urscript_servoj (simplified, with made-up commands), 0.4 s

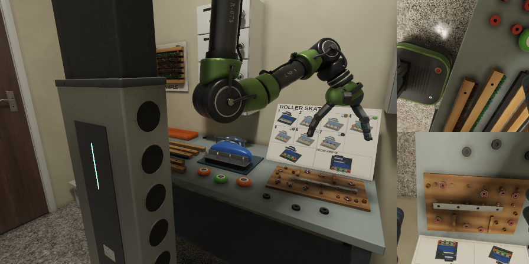R joints 32 -13 127 -27 -84 -139, 331 -438 244, -1 0 -100, -22 98 0, 126, tips 0 -75 146, 12 74 147, -12 74 147. L joints 75 -16 119 35 -83 120, 219 502 185, 0 0 -100, 97 24 0, 126, tips 0 75 145, 12 -74 147, -12 -74 147. Torso joints 737. Base. Camera -413 -450 426, 79 55 -26, 57 -82 -3
right: servoj([0.5609, -0.2343, 2.2151, -0.4781, -1.4668, -2.4286])
right: rq_move(0)
right: set_thumb([0.000, -0.075, 0.146])
right: set_index([0.012, 0.074, 0.147])
right: set_middle([-0.012, 0.074, 0.147])
left: servoj([1.3148, -0.2847, 2.0816, 0.6077, -1.4434, 2.0972])
left: rq_move(0)
left: set_thumb([0.000, 0.075, 0.145])
left: set_index([0.012, -0.074, 0.147])
left: set_middle([-0.012, -0.074, 0.147])
set_torso([0.737])
set_base([0.000, 0.000, 0.0000])

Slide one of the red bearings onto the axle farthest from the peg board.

right: servoj([0.5597, -0.2248, 2.2335, -0.4774, -1.4919, -2.4403])
left: servoj([1.3122, -0.2822, 2.1028, 0.6051, -1.4611, 2.1129])
set_torso([0.709])
set_base([0.000, 0.000, -0.0002])
